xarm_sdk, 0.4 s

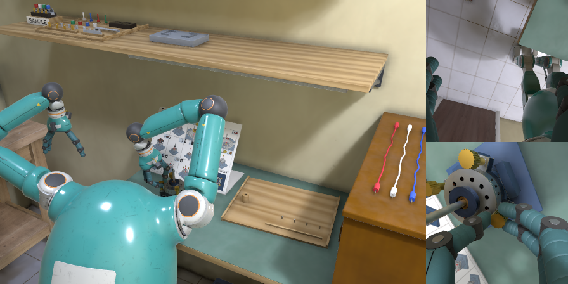R 360 -24 982, 17 -26 -95, -74 60 -30, 8, tips 0 -14 146, 12 9 145, -12 13 146. L 320 341 1095, 0 0 -100, 0 -100 0, 126, tips 0 75 145, 12 -74 147, -12 -74 147. Camera -834 -500 1815, 86 20 -46, 22 -98 0
right.set_servo_cartesian([360.3, -23.9, 981.7, -162.2, -5.1, -130.9])
right.set_gripper_position(52)
right.move_thumb(0.0, -13.7, 145.9)
right.move_index(11.5, 9.5, 145.1)
right.move_middle(-11.5, 13.0, 146.1)
left.set_servo_cartesian([319.9, 341.0, 1094.7, -180.0, 0.0, 0.0])
left.set_gripper_position(850)
left.move_thumb(0.0, 75.1, 145.4)
left.move_index(11.5, -74.0, 146.6)
left.move_middle(-11.5, -74.0, 146.6)

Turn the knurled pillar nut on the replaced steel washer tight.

right.set_servo_cartesian([360.1, -21.2, 981.7, -166.2, -11.9, -106.5])
right.set_gripper_position(72)
right.move_thumb(0.0, -14.8, 146.0)
right.move_index(11.5, 11.4, 145.1)
right.move_middle(-11.5, 13.9, 146.1)
left.set_servo_cartesian([319.7, 341.4, 1094.7, -180.0, 0.0, 0.0])
